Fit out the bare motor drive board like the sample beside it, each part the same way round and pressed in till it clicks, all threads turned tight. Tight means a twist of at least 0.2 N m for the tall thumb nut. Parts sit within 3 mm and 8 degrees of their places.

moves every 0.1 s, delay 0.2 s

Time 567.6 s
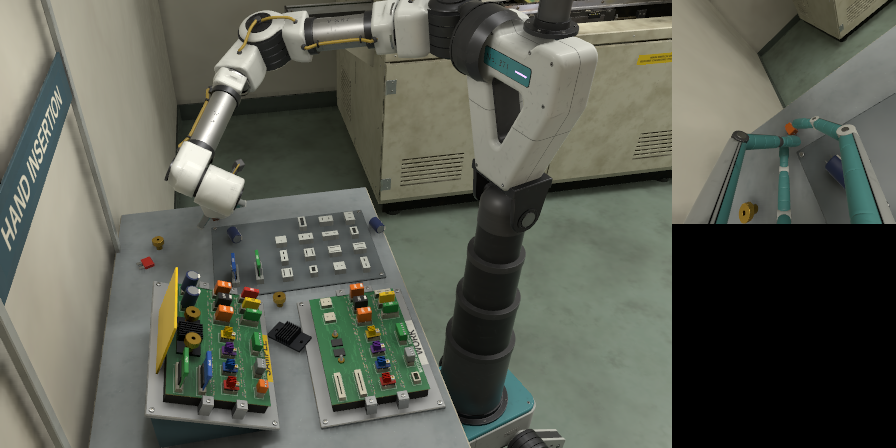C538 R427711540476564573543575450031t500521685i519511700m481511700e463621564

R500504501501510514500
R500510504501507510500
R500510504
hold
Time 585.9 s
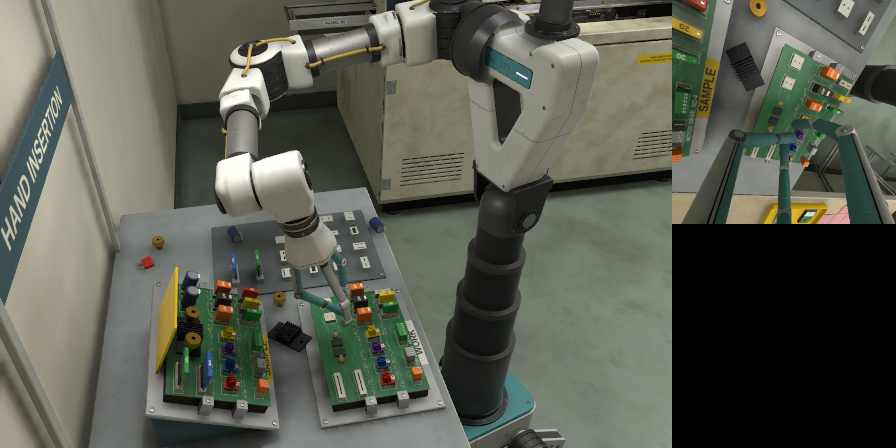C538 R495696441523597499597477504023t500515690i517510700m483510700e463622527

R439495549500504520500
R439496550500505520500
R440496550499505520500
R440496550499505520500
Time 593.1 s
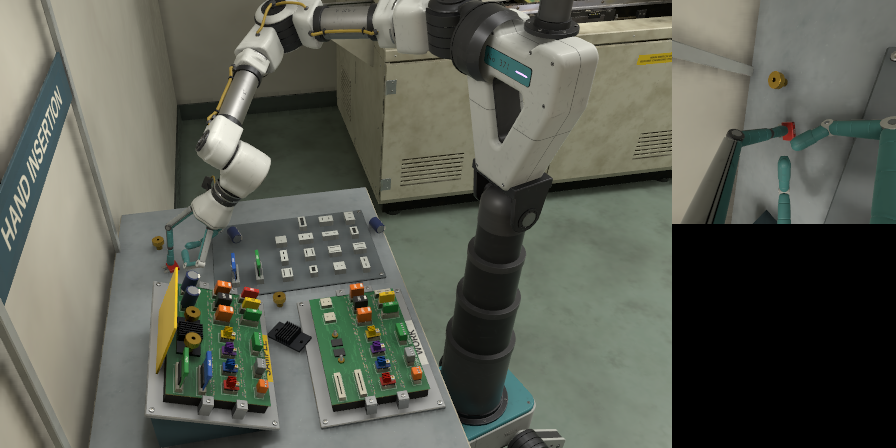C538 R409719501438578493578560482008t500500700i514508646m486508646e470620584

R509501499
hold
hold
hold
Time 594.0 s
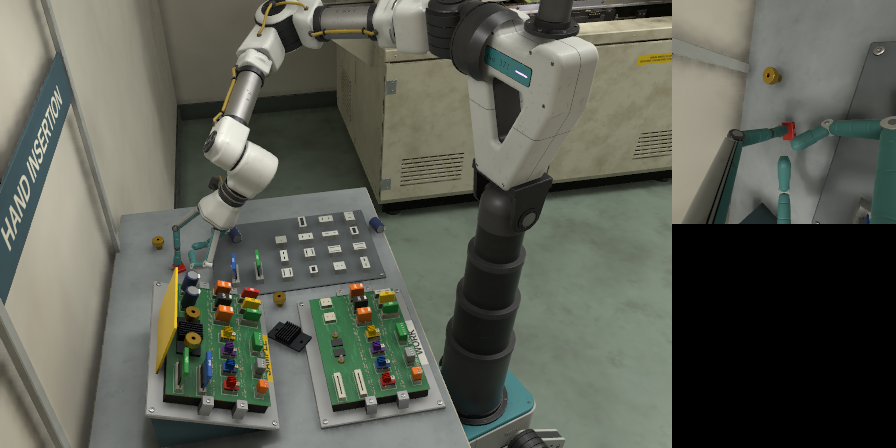C538 R413719501438578493578560482010t500502699i514508646m486508646e470620584

hold
hold
hold
hold
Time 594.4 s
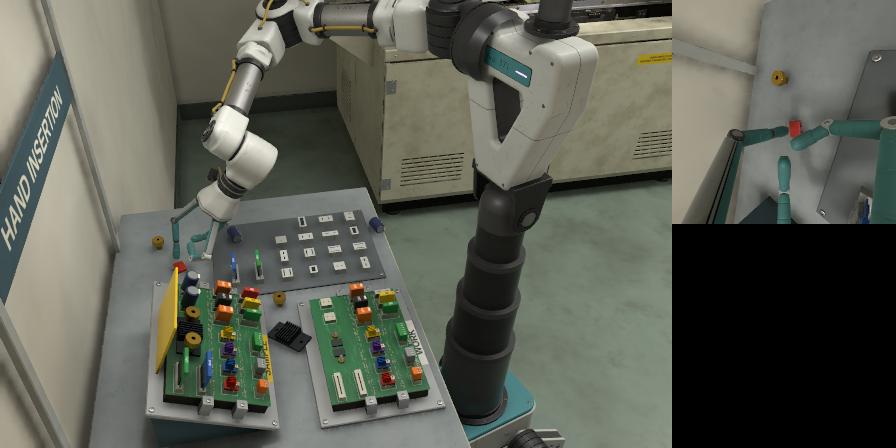C538 R413713501438578493578560482009t500501699i514508646m486508646e470618586

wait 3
Ri492495505m508495505
hold
Ri492495505m508495505
Ri492495504m508495504
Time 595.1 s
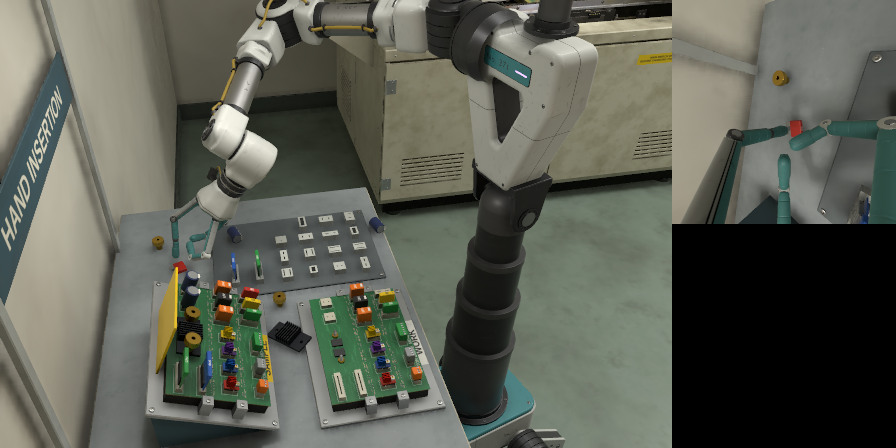C538 R413713501438578493578560482003t500500699i510506649m490506649e470618586

Ri491496504m508495504
Ri491497504m509496504
Ri494499505m506498505
Ri496500506m505499506
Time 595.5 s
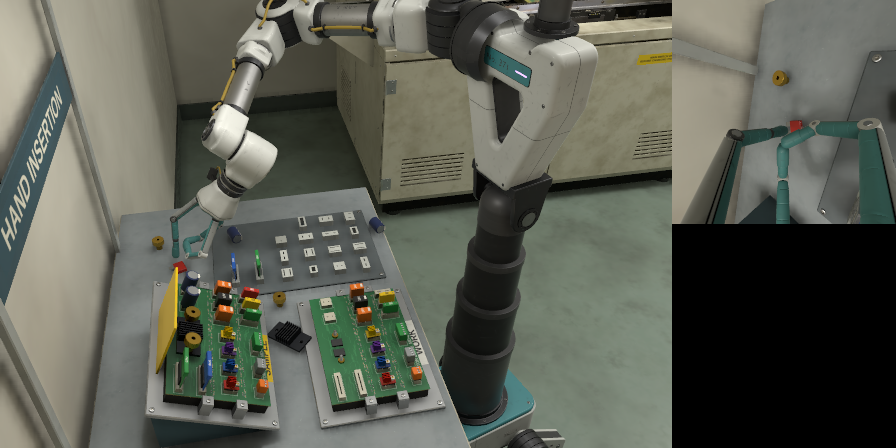C538 R413713501438578493578560482000t500500699i505500658m495501658e470618586

Ri497501506m503500506
Ri499502506m501501506
Ri500503507m500502507
Ri501503507m499502507
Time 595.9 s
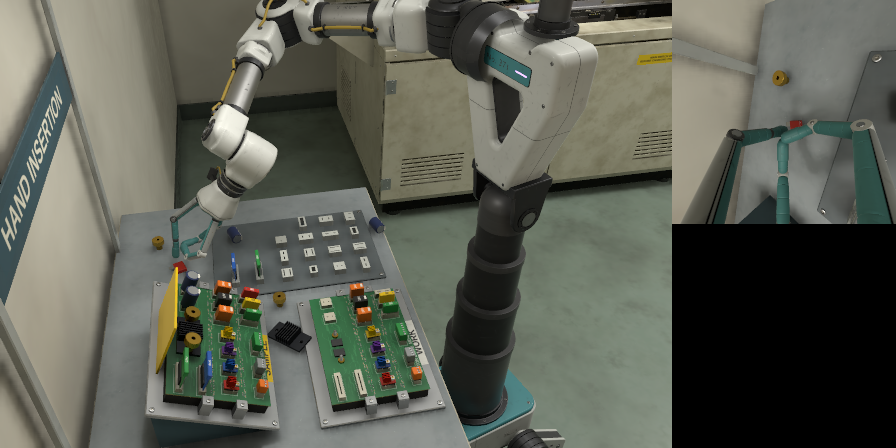C538 R413713501438578493578560482000t500500699i505500668m496501668e470618586

Ri503503507m497502507
Ri504503507m496503507
Rt500488500i496498505m503498505
Ri497498505m503498505
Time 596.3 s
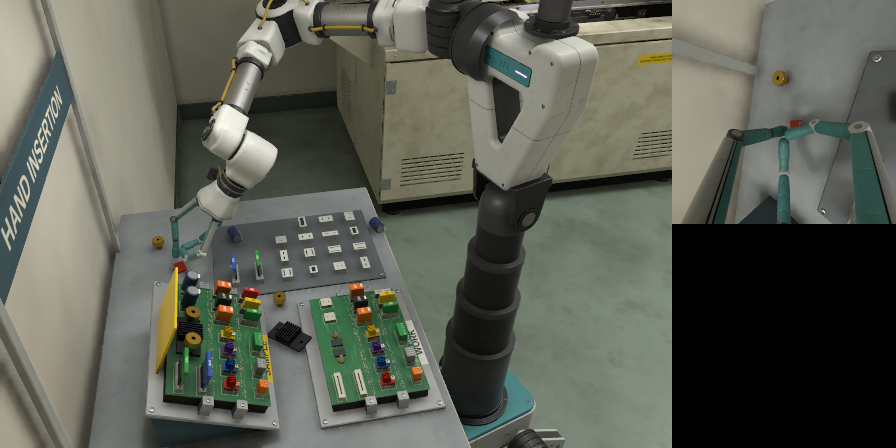C538 R413713501438578493578560482000t500500699i508504677m493504677e470618586

Rt500489500i498499505m502499505
Ri503502506m497502506
Ri505503506m496503506
Ri506503506m495503506
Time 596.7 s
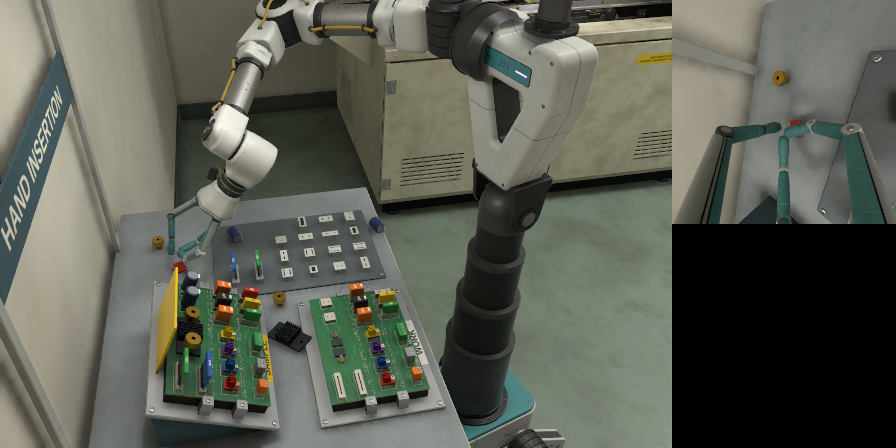C538 R413713501438578493578560482005t500488699i507503685m494503684e470618586

Ri506504506m494503506
Ri506504505m494504506
Ri506504505m493504505
Ri507504505m493504505
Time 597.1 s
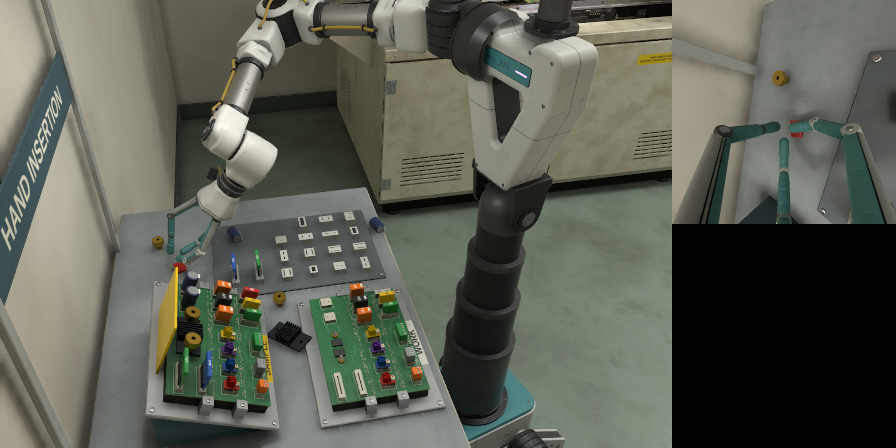C538 R413713501438578493578560482017t500487699i514508693m486508692e470618586

Ri506504505m494504504
Ri504502503
hold
hold
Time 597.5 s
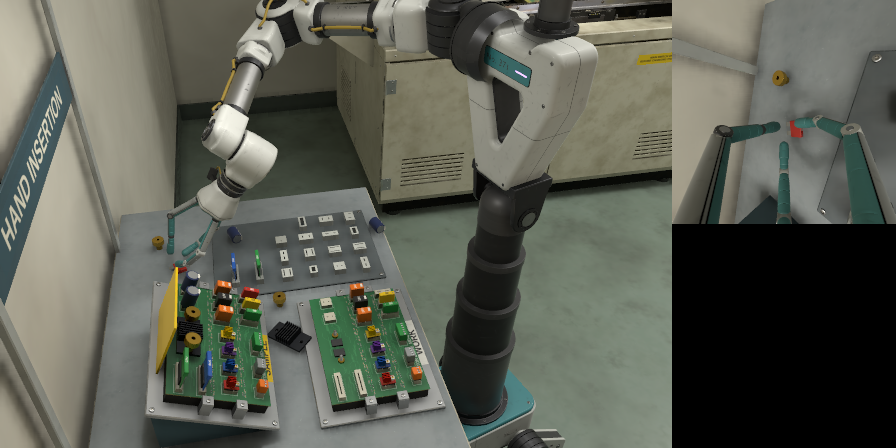C538 R413713501438578493578560482031t500487699i523513700m478513699e470618586

R501496500503496499500
R501494500507491499500
R501493500511486498500e499490500
R501495499514482498500e498488499
R501496499516479497500e498488499
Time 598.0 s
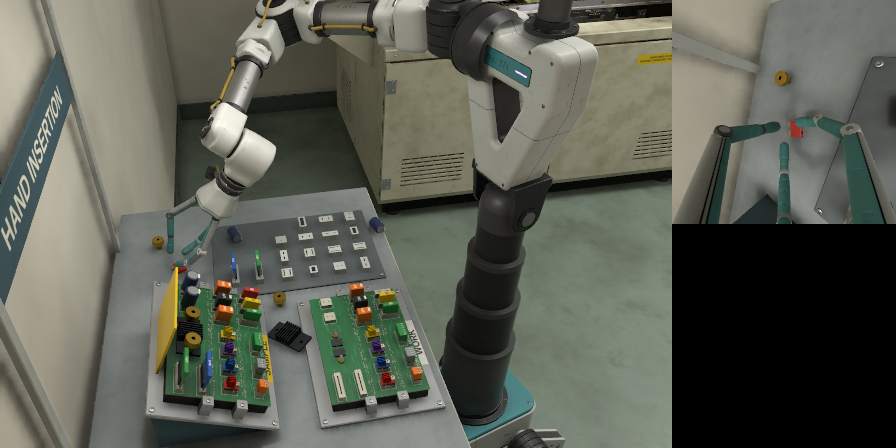C538 R413713501439579493579560489031t500487699i523513700m478513699e470617586

R501498500518476497500e498488499
R500497500519473497500
R500497499519471496500
R501497499520470496500
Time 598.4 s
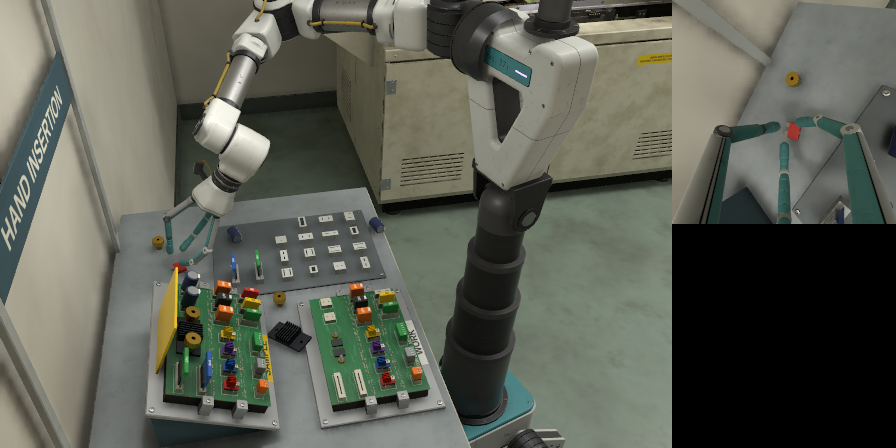C538 R413712501443582493580557518031t500487699i523513700m478514699e469614585

R500497499519470496500
R501498500519469496500e497487494
R500497500519469496500
R501497500518468496500
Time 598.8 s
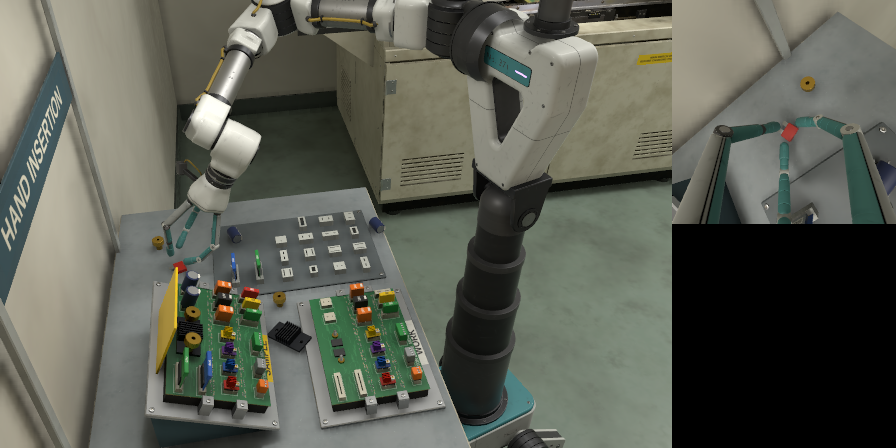C538 R413712501449586493570546555031t500487699i523513700m478514699e468610584

R501497499518468496500
R501498500517468496500
R501497499516467496500
R500498500516467495500
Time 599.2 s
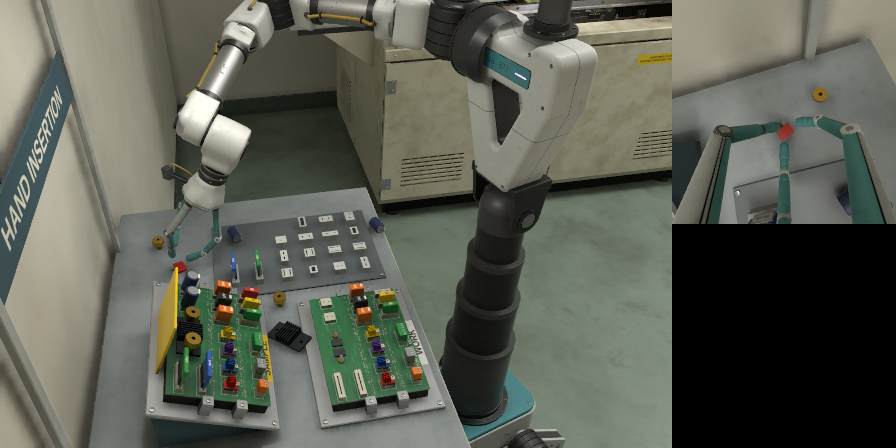C538 R413712501455589494547529583031t500487699i523513700m478514699e468606582

R501497500515467495500
R500497500515467496500
R501498499514466496500e498494495
R501498499514466496500
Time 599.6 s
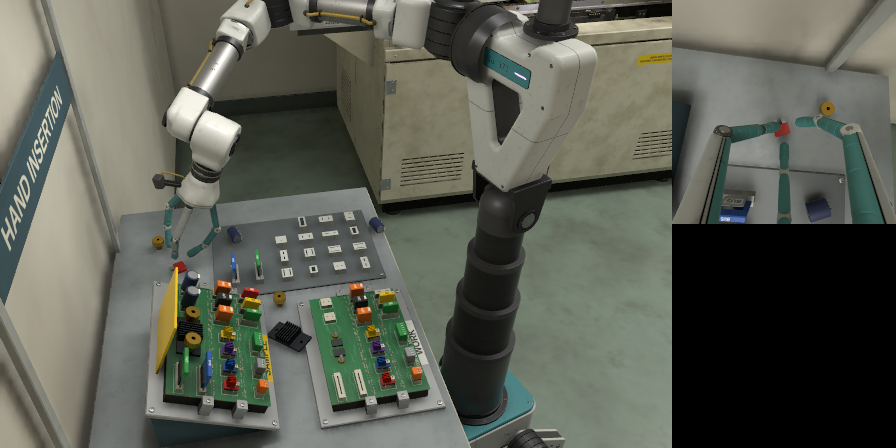C538 R413711501461592495515512598031t500487699i523513700m478514699e467604580

R501498499513466495500
R501498500512466495500
R501498500512465495500
R500497500511465495500
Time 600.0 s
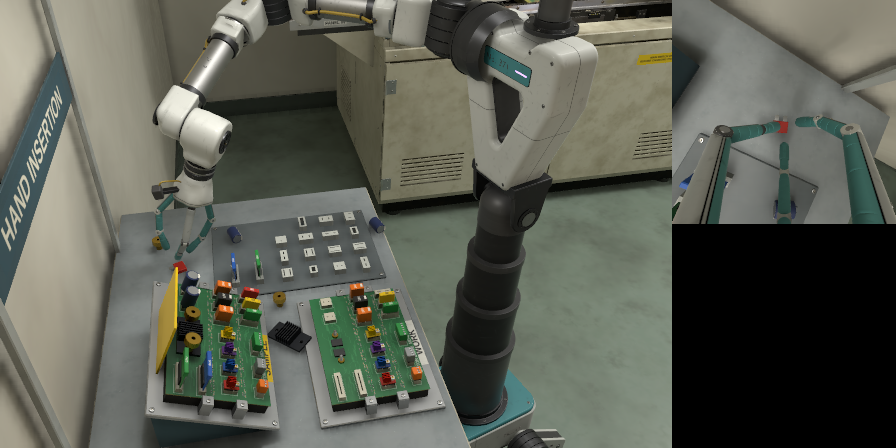C538 R414711501468594496478497597031t500487699i523513700m478514699e466602578

R501497500511465495500
R500498500510465495500
R501498499509465495500
R501498499509464495500
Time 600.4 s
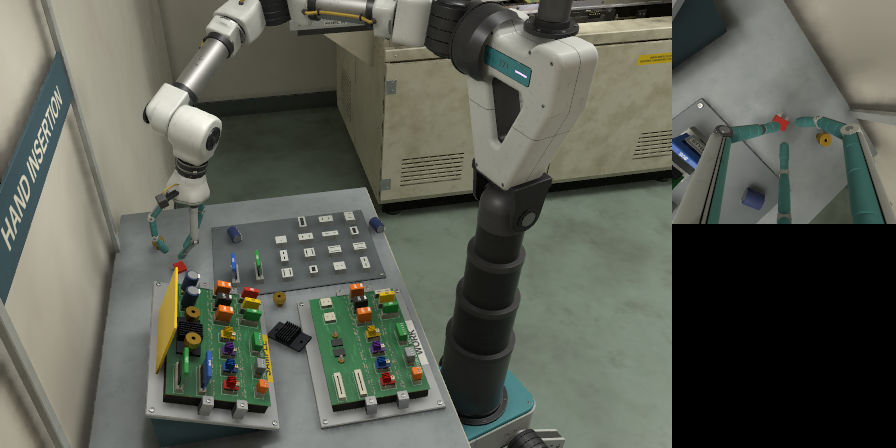C538 R414711501474597497443488581031t500487699i523513700m478514699e466602577

R501498499508464495500e498502495
R501498500507464495500
R500498500507464495500
R500498500506465495500
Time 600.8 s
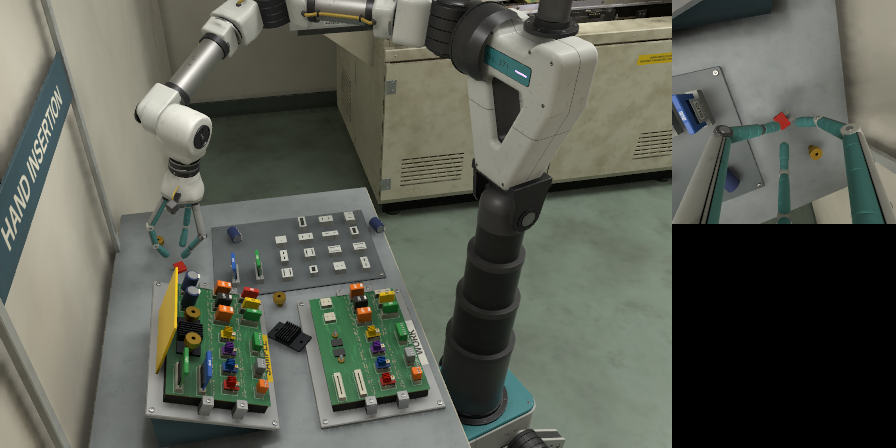C538 R414711501481598497415485551031t500487699i523513700m478514699e465603576

R500498500506465495500
R501498499505466495500
R501498499504467495500
R501498500503469495500
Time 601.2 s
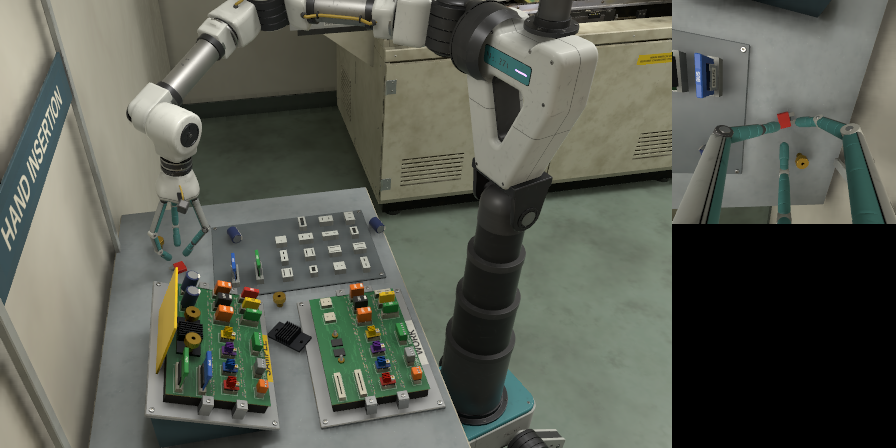C538 R414711502487599498403488519031t500487699i523513700m478514699e465603574

R501498499503471496500
R501498500502473496500
R501498499502474496500e499502495
R501498500501476496500
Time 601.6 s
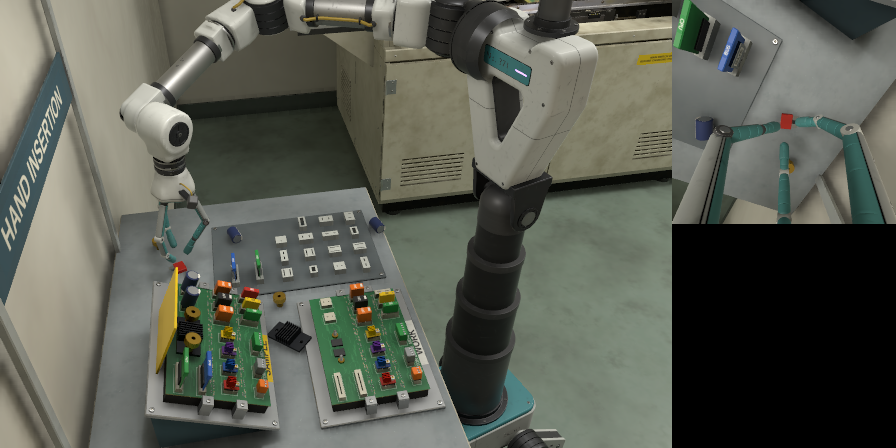C538 R414711502494600499402493480031t500487699i523513700m478514699e464605573

R501499500501479497500
R501505500501483497500
R501511499501488498500
R501510499
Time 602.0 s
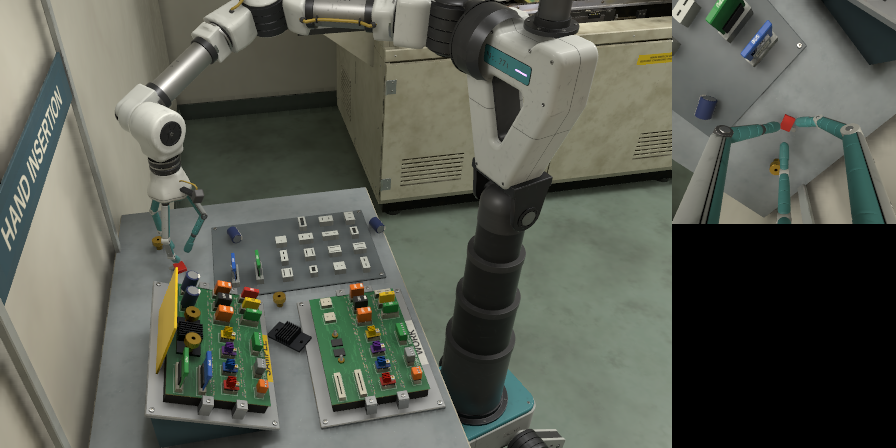C538 R415711502498600499410498455031t500487699i523513700m478514699e464605571

R501506499
hold
hold
hold
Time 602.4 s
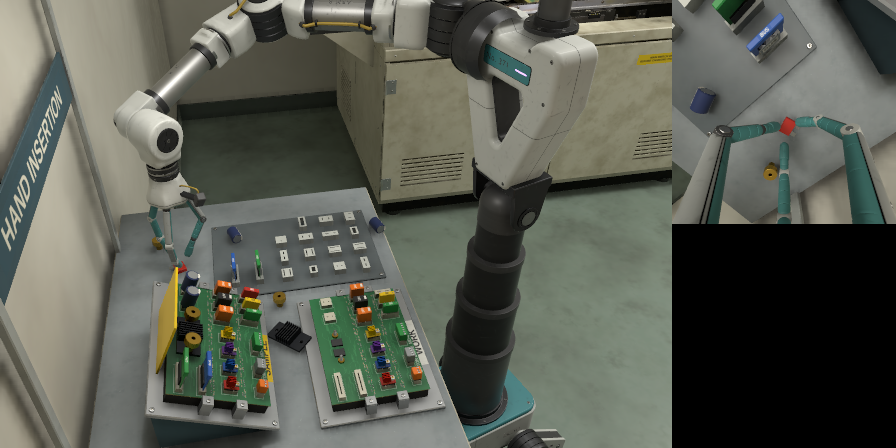C538 R415714501500600499414500448031t500487699i523513700m478514699e463608569

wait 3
R502503500
R501509499
R501513499500499500500
R501514499
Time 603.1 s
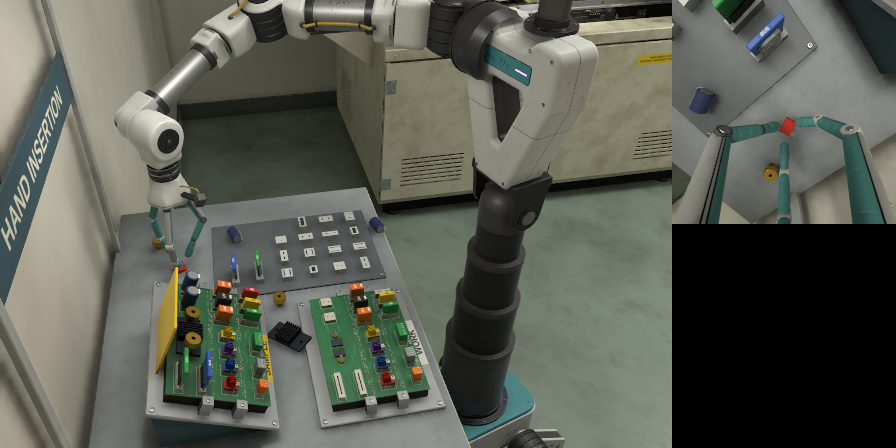C538 R415715502500600499414500448031t500487699i523513700m478514699e463608569

R501512499
R502509499
R501505499
hold
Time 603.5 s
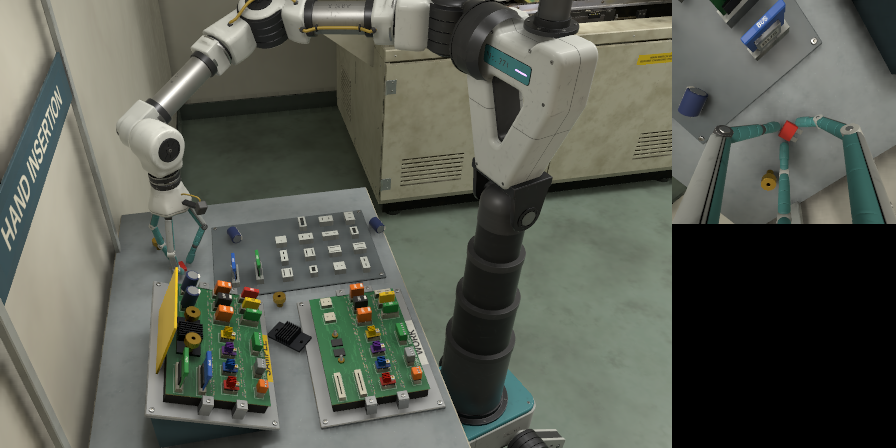C538 R414720502500600499415500448031t500487699i523513700m478514699e463610568

hold
hold
Rt500503500i496498500m503498501
hold
Rt500504500i497499501m503498500
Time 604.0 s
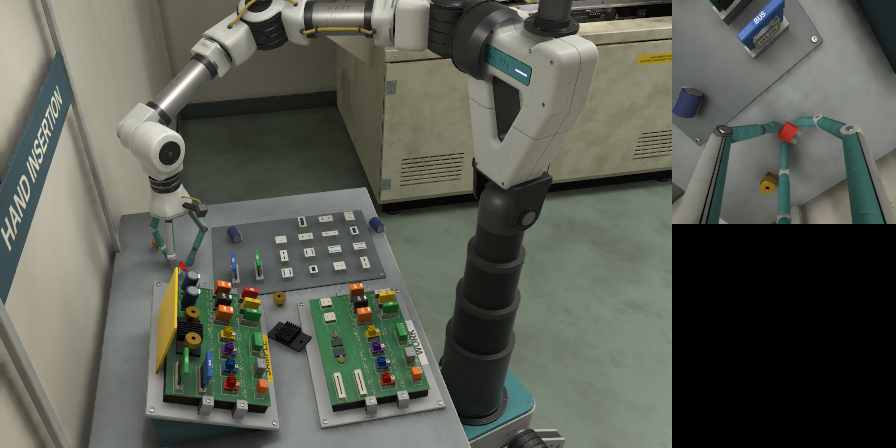C538 R414721501500600499415500448031t500487699i523513700m478514699e463611568

R502499500t500504500i496498500m504497500
Rt500504500i495498500
Rt500505499i494497499m504496500
Rt500506499i494496498m505496499
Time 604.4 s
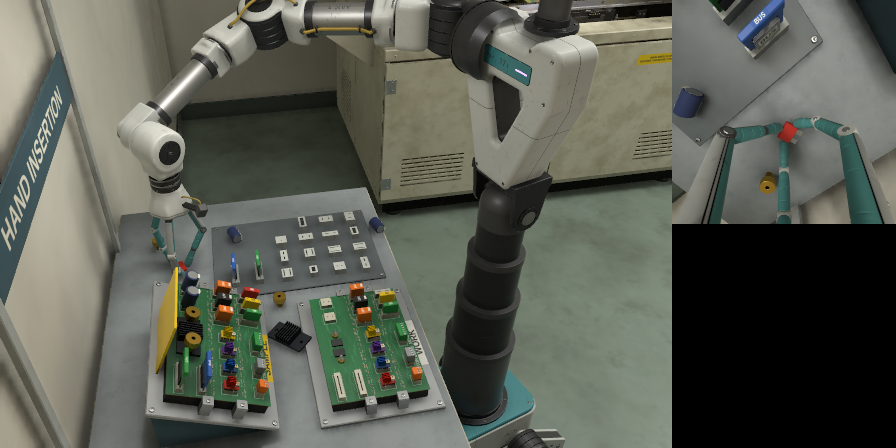C538 R414721501500600499415499448024t500491700i520512700m480512700e463611568

Rt500507498i493495498m506495499
Rt500508497
Rt500507497m504497499
Rt500507497
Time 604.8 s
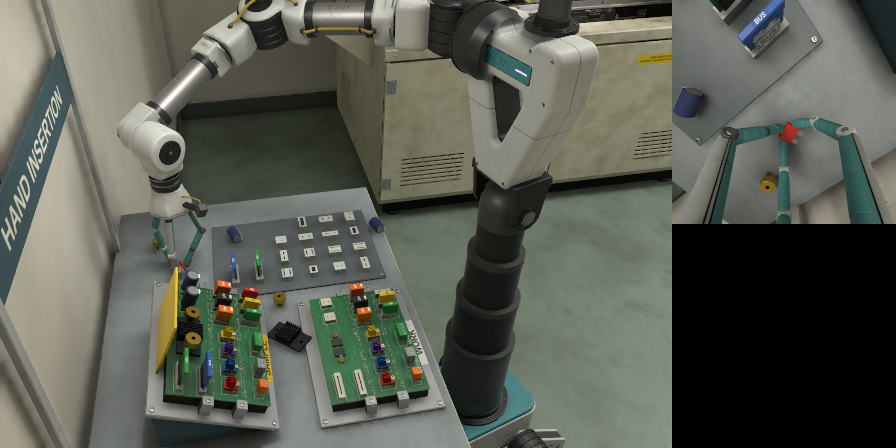C538 R414720501500600499415499448021t500494699i519511700m480511701e463611568

hold
hold
R502496500
R502492500
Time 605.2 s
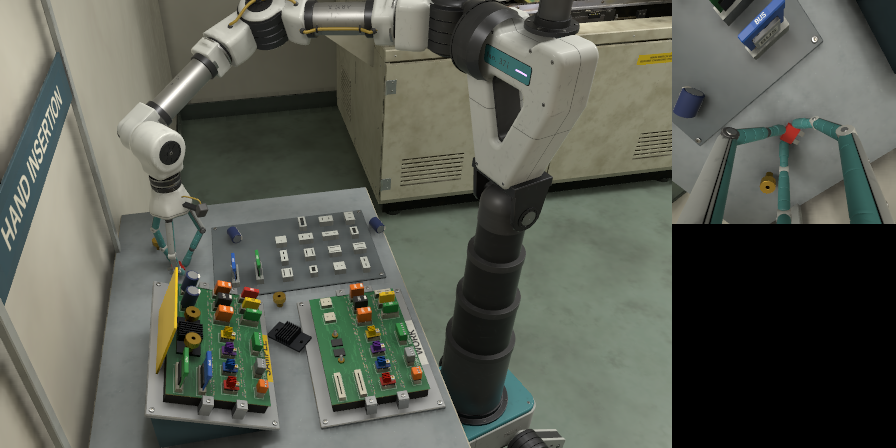C538 R414720501500600499415499448019t500496698i519510700m480512700e463611568

R501488500
R501486499t500497502i494498499
R501489499i492498498
Rt500496502
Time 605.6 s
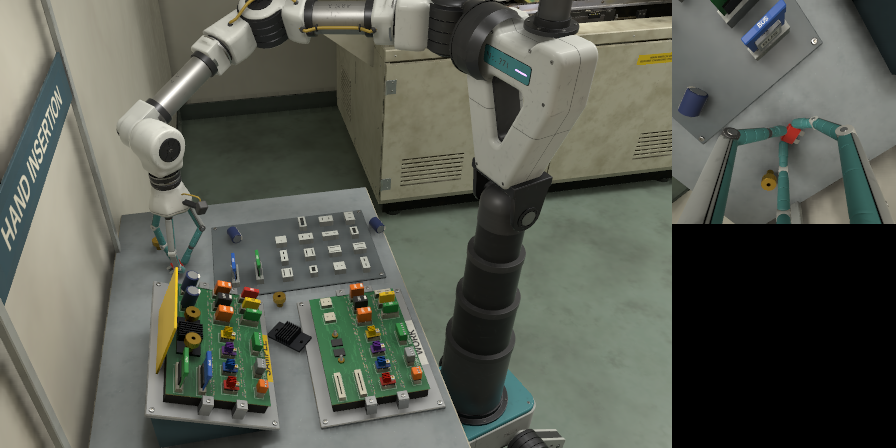C538 R415719502500600499415500448018t500498697i518510700m480511701e463610568

Ri492499498
Rt500500499i492500498m505498499
Rt500502499
hold
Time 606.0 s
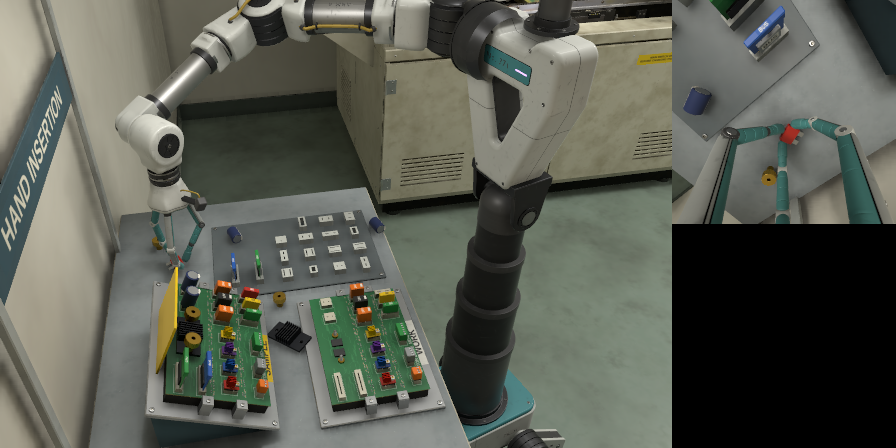C538 R414717501500600499415500448020t500494700i517509700m479509701e463609569

hold
hold
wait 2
R504485500500503500500
R506474501500507500500
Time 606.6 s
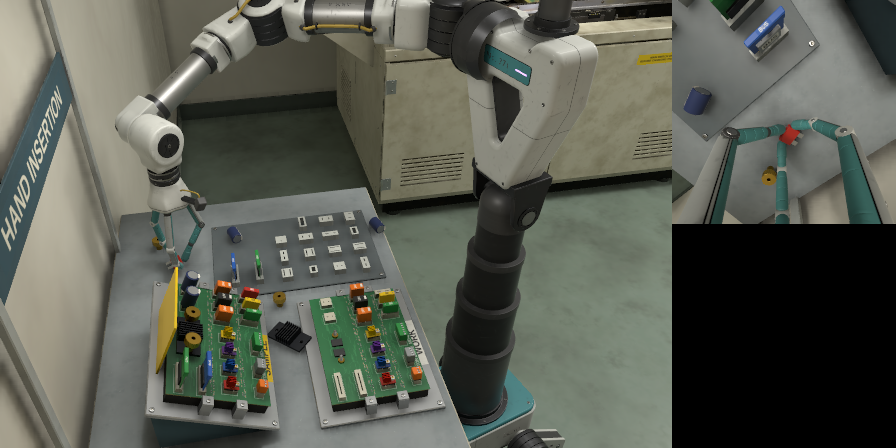C538 R414717501500600499415500448019t500496699i516510700m478509701e463609569

R512473503500517500500
R518482505500526500500e504488514
R524492506501532500500e504491513
R525495506501535500500e505491514
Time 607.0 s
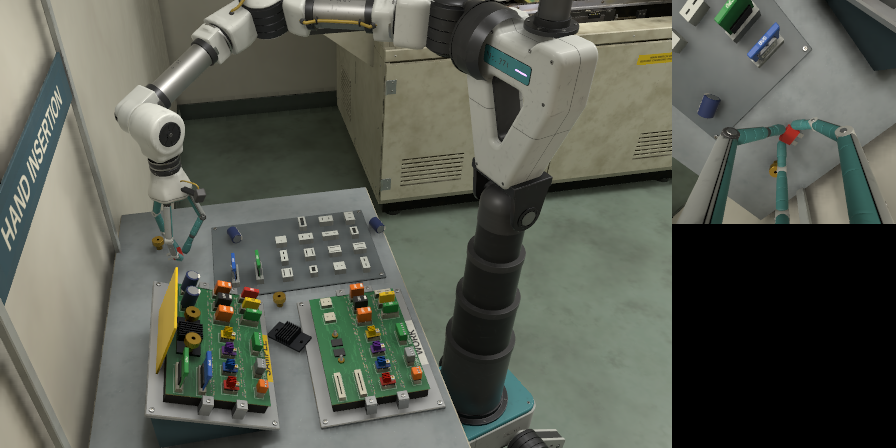C538 R416711502500600499411499454019t500496699i516510700m478509701e464606571

R526496506500536500500
R526497507500537499500
R526498507500537499500
R525497507500537499500
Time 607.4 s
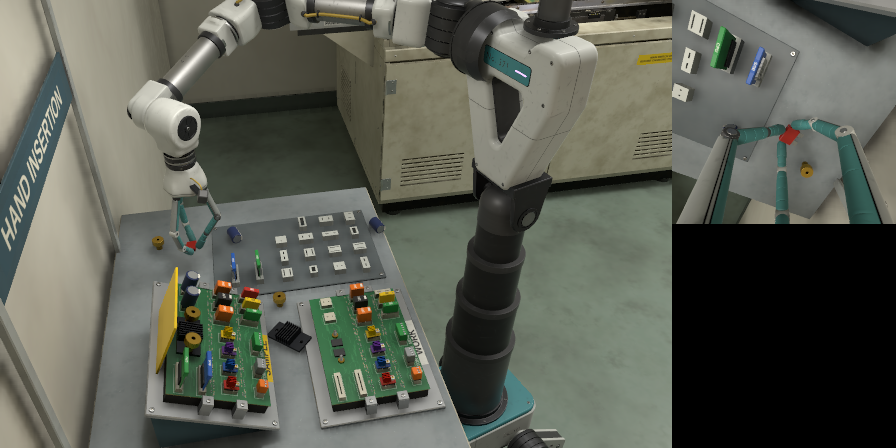C538 R423709504499600500401499489019t500496699i516510700m478509701e465603575

R526497507500537500500
R526497507500537500500
R526497507500537500500e507495514
R525497507500537500500
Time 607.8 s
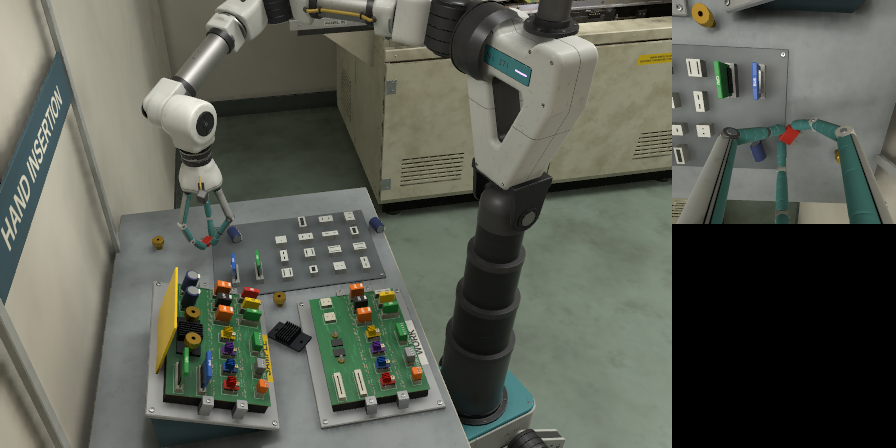C538 R432709507500600500406500534019t500496699i516510700m478509701e467602581

R525497506500537500500
R526497506500537499500
R526497507500537499500
R526497507500537499500
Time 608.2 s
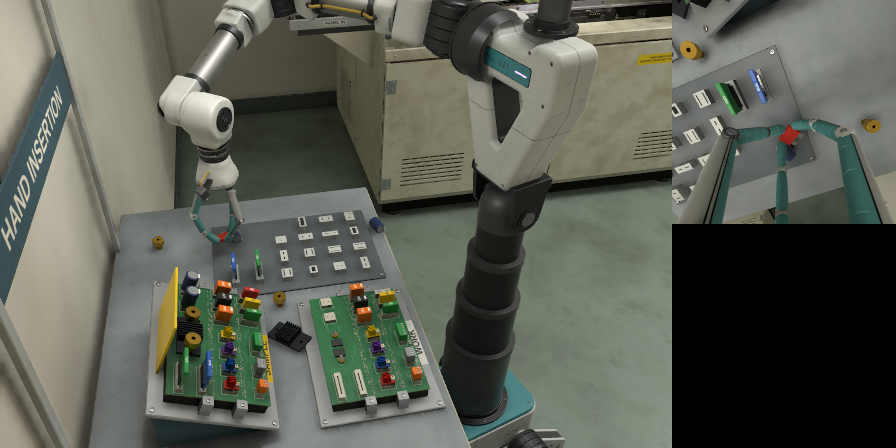C538 R439708509500600500427500569019t500496699i516510700m478509701e469600585

R526497507501537500500
R526497506501537500500e507498513
R526497506500537500500e507497511
R525497506500537500500
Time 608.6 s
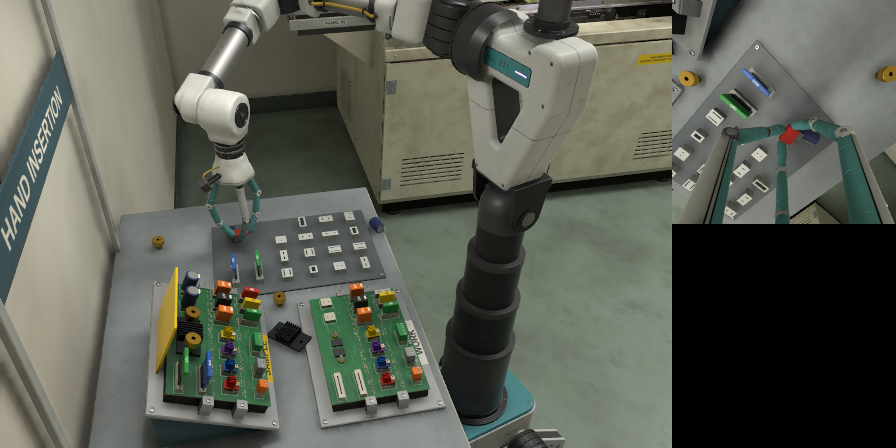C538 R447708512500600500461500592019t500496699i516510700m478509701e471600589

R526497507500537500500
R526497507500537500500
R526497507500537500500
R526498506500537499500
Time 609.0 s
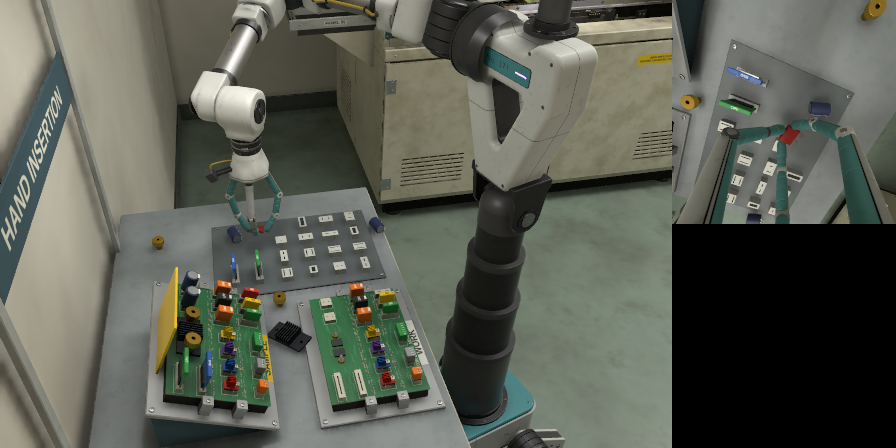C538 R455707514500600500500500600019t500496699i516510700m478509701e473599593

R526497506500537499500
R525498507501537499500e508502513
R525497507501537500500e508501512
R526497507501537500500e508499512
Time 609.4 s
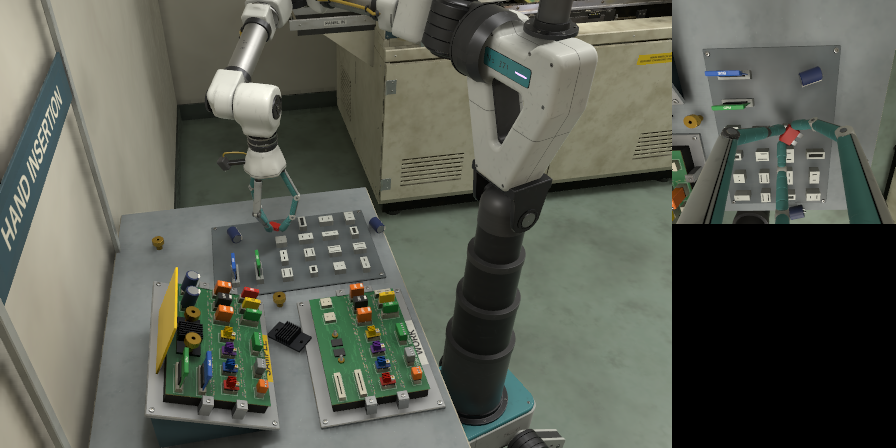C538 R463707516500600499540500592019t500496699i516510700m478509701e476600597

R525497506500536500500
R524499506500535500500
R521505506500531500500
R518512505500526500500
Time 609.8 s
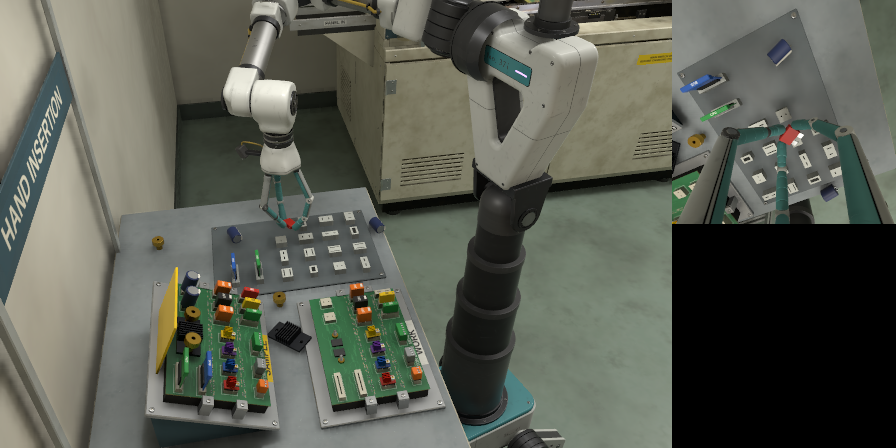C538 R470706519500600500573500568019t500496699i516510700m478509701e478600600

R513521502500517500500
R507526501
R504522500
R502514499e501512501
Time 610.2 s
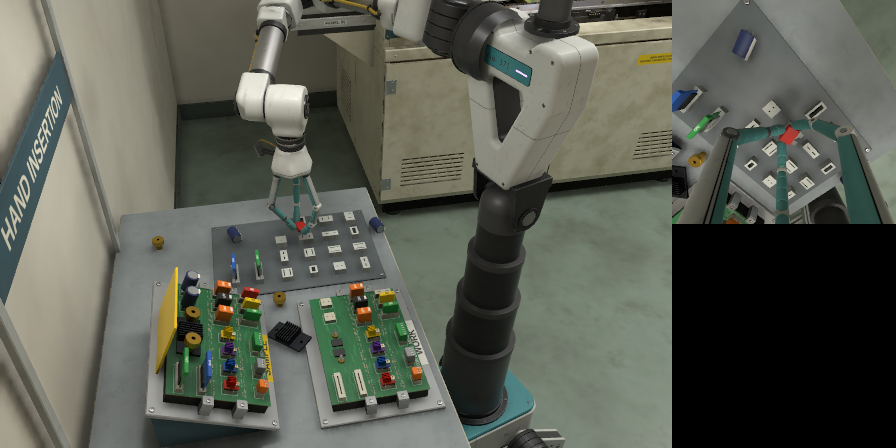C538 R475711520500600500589500546019t500496699i516510700m478509701e479602602

hold
hold
R501500500
hold
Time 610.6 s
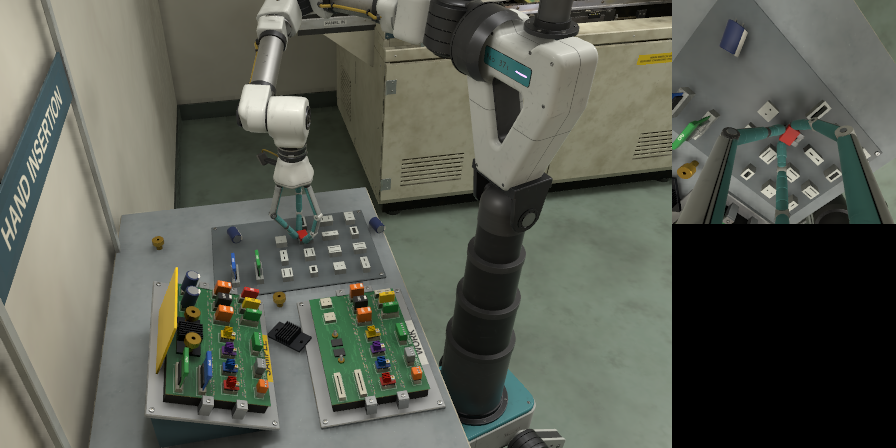C538 R476716520500600500589500545019t500496699i516510700m478508701e478605601

hold
hold
hold
Rt500497500i504502500m496503500
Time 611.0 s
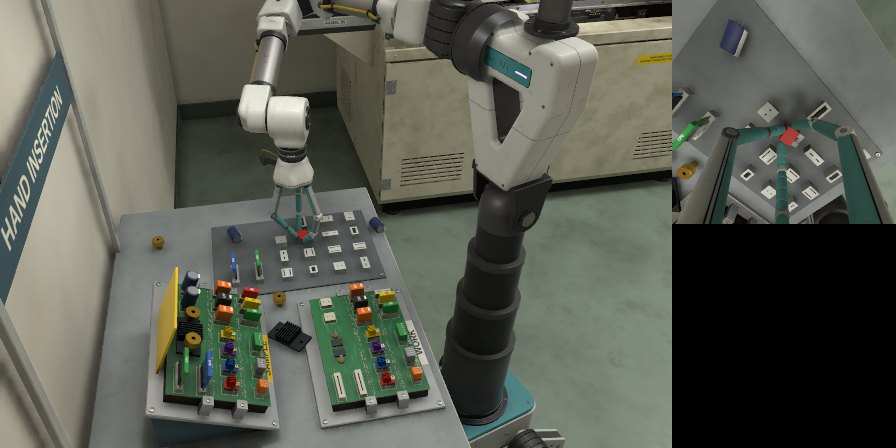C538 R476716520500600500589500545019t500496699i516510700m478508701e478606601

Ri503502499m496502500
Rt500497500m496502500
Rt500496500i504502500m498502500
Rt500496500i505502500m500503499
Rt500495500i506502501m501503499
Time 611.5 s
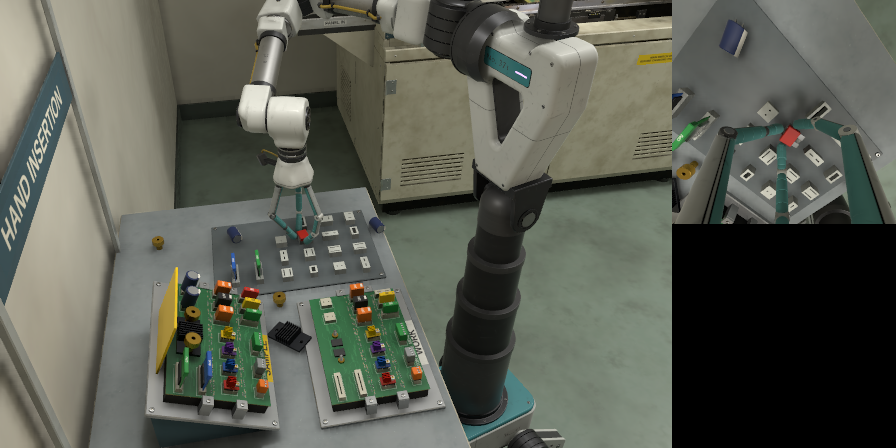C538 R476716521500600500589500545026t500492699i519512699m474511701e478606601

Rt500495501
hold
hold
R501496499e505506506
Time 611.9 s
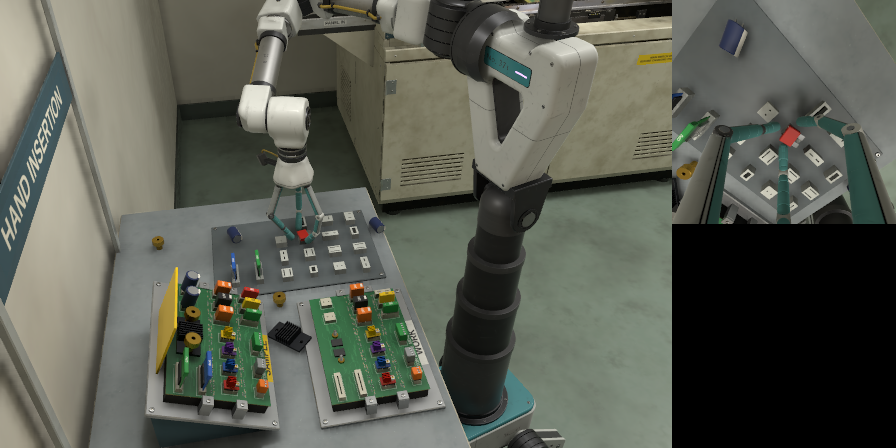C538 R476716521500600500589500545035t500486699i525514700m474514700e478606601

R501489499m501501500e509512510
R501480499e514515515
R502472500e516512516
R502468500e516508515
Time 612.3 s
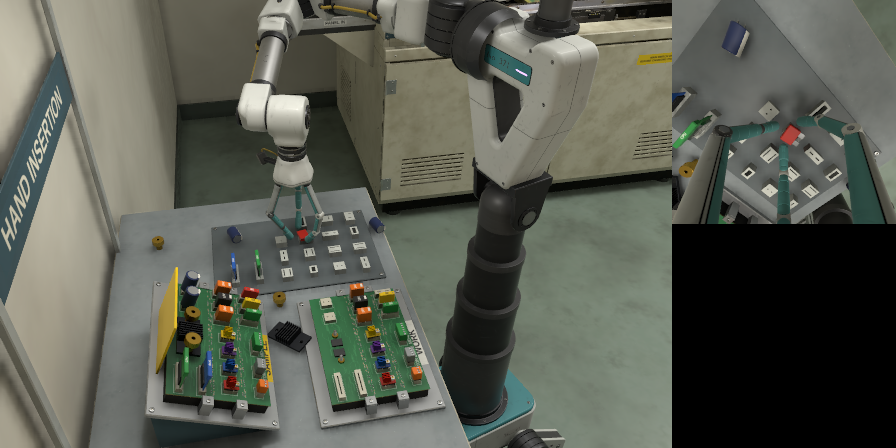C538 R475714520500600500589500545036t500485700i525514700m475514700e479607602

R501471500e514504511
R501475500e513502509
R501483500e512504507
Re510506505
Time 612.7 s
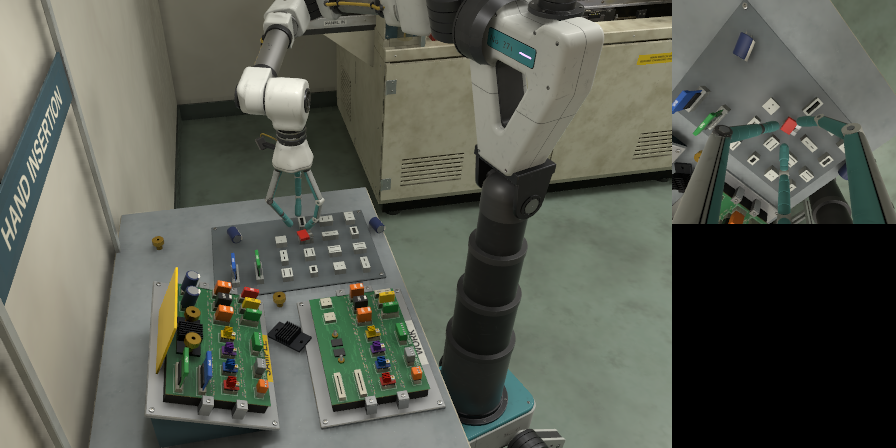C538 R476705520500600500589500545036t500485700i525514700m475515700e483610605

hold
hold
hold
hold
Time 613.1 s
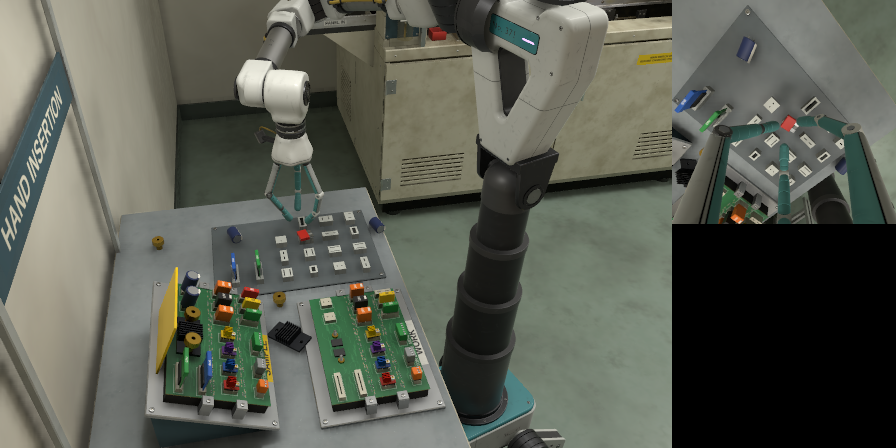C538 R476702520500600500589500545036t500485700i525514700m475515700e486612607

R502498498500501499500
R506498492497501494500
R510497484494500488500
R517500473490500480500
R521503465487500474500
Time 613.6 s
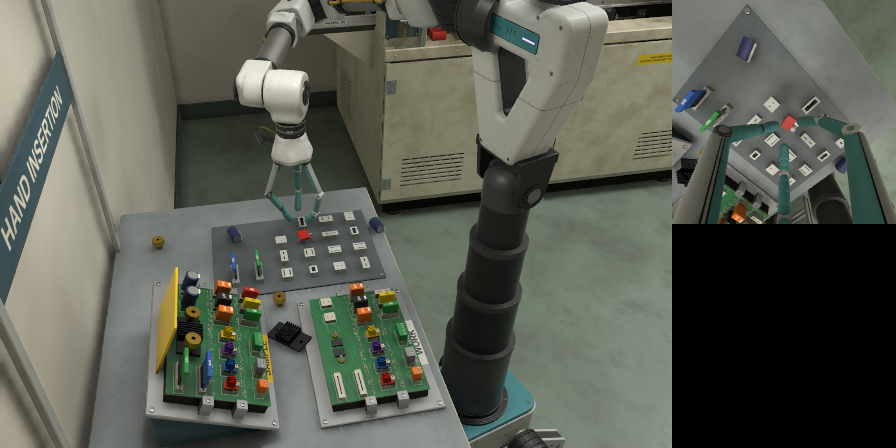C538 R476702520502600499589499545036t500485700i525514700m475515700e486612606

R524506459484500470500
R525508458483500469500
R523507460484501472500
R521507464486501475500
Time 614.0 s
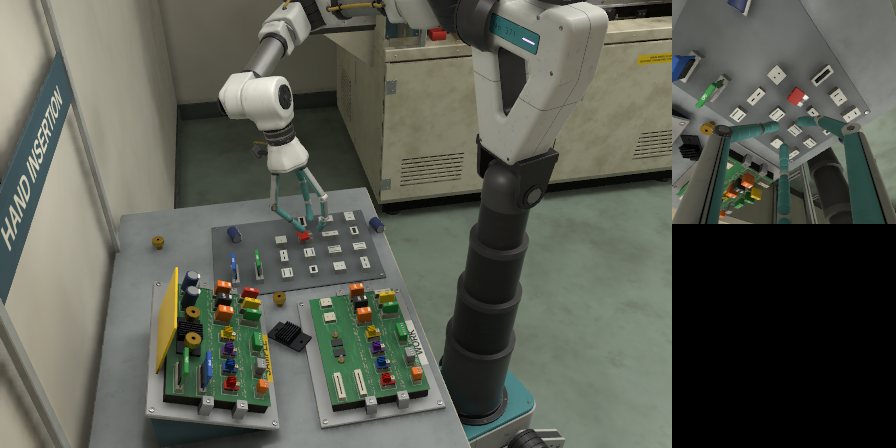C538 R484703510527595488587481546036t500485700i525514700m475515700e484617603

R517508471489501480500
R514509479491500485500
R509507487495500491500
hold
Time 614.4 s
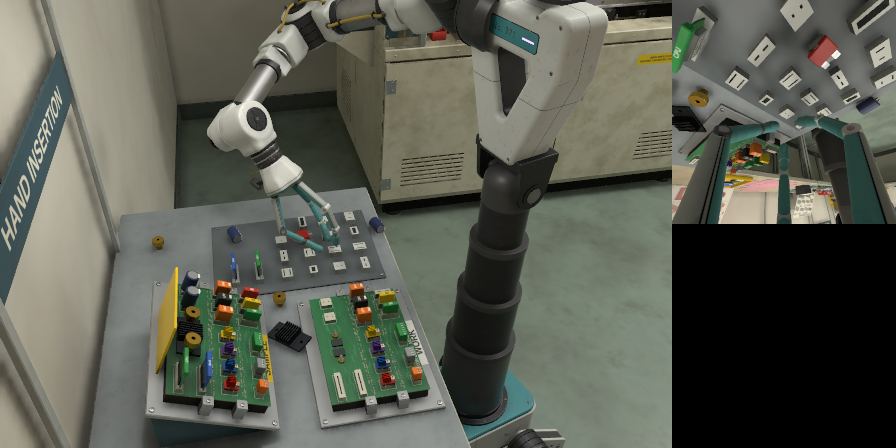C538 R492704497553580474579464550036t500485700i525514700m475515700e483626597

R503500497499500498500
hold
hold
hold
